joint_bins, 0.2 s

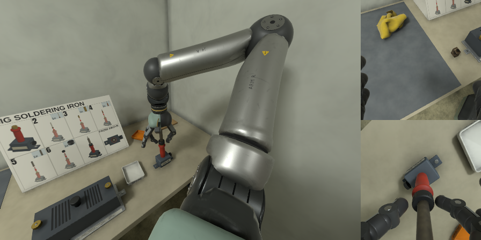R joints 14 134 -11 128 -65 35 96, 338 -459 140, 1 -1 -100, 87 49 0, 33, tips 0 -25 144, 23 78 145, 0 25 147, -23 78 145. L joints 88 66 -47 103 -82 21 168, 568 256 268, 42 -62 -67, -84 -53 -4, 126, tips 0 76 145, 23 -74 147, 0 -74 147, -23 -74 147. Torso joints 541. Base. Head -67 31. Camera 89 -83 511, 34 -79 -52, -92 -40 0

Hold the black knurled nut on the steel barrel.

128 126 130 127 124 129 44 70 128 127 128 128 139 122 128 128 128 128 139 122 129 128 128 127 127 128 128 255 128 128 128 128 128 128 128 128 128 128 128 128 127 128 128 128 128 128
